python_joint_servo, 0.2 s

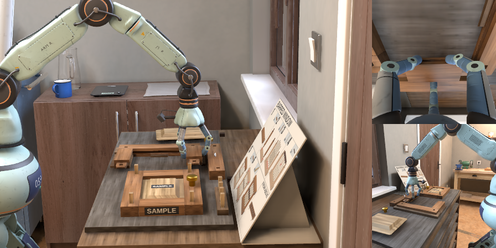R joints -8 39 87 -1 45 -51, 542 77 67, 0 0 -100, 51 86 0, 61, tips 0 -37 146, 31 17 146, -38 21 147. Torso joints 265. Base. Camera 532 -1832 672, 0 97 -26, 100 -1 -2
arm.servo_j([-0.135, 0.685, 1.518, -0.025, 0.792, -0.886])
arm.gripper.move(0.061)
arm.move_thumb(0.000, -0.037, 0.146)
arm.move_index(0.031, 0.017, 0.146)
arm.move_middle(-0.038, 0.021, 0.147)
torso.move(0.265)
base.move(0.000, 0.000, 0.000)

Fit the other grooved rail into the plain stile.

arm.servo_j([-0.137, 0.696, 1.517, -0.025, 0.782, -0.874])
arm.gripper.move(0.046)
arm.move_thumb(0.000, -0.037, 0.145)
arm.move_index(0.029, 0.019, 0.146)
arm.move_middle(-0.031, 0.016, 0.146)
